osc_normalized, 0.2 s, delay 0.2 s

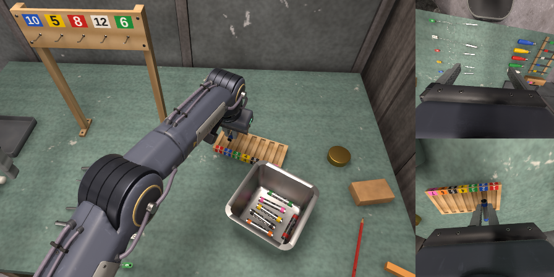R 681 -510 873, 24 -10 -97, 38 92 0, 13. L 445 -28 1046, 0 0 -100, 0 100 0, 110. Camera 162 -481 1507, 62 5 -79, 3 -100 -3

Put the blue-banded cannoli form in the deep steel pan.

[-0.004, 0.004, 0.000, 0.000, 0.000, 0.000, 0.81, 0.000, 0.000, 0.000, 0.000, 0.000, 0.000, -1.00]
